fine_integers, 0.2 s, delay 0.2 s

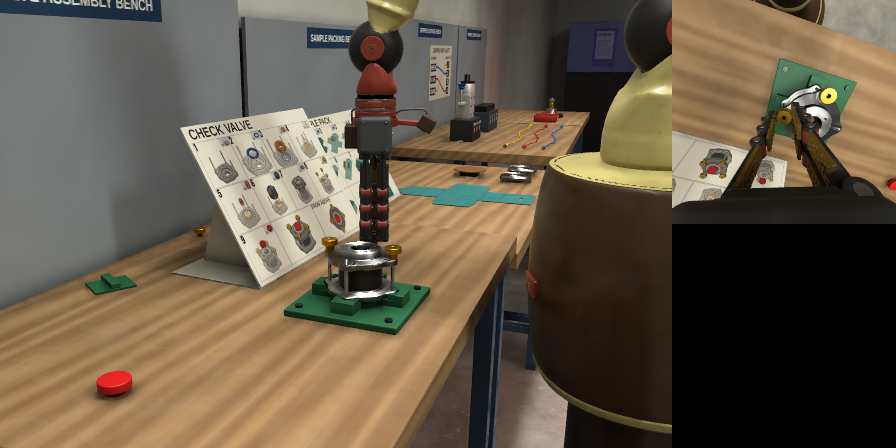R 445 -45 115, 0 0 -100, 1 100 0, 23. Base. Camera 424 966 390, 8 -96 -26, -100 -8 0
44470,-4507,11514,-92,-31383,18,2317,0,0,0

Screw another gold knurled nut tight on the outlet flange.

44584,-4556,11564,-14018,-28117,54,26,2,-2,-1
